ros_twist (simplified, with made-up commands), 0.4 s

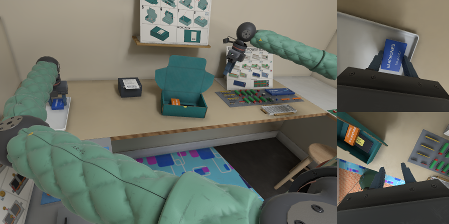R 760 -423 232, 12 6 -99, 33 -95 -1, 44. L 1080 367 20, 18 -5 -98, -25 -97 0, 51. Base. Camera 122 426 600, 66 -51 -56, -54 -83 13

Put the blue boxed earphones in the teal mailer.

right_twist: {linear: {x: 0.000, y: 0.000, z: 0.000}, angular: {x: 0.00, y: 0.00, z: 0.00}}
right_gripper: {position: 0.044}
left_twist: {linear: {x: -0.013, y: 0.004, z: 0.069}, angular: {x: 0.00, y: 0.00, z: 0.00}}
left_gripper: {position: 0.043}
cmd_vel: {linear: {x: 0.000, y: 0.000}, angular: {z: 0.000}}
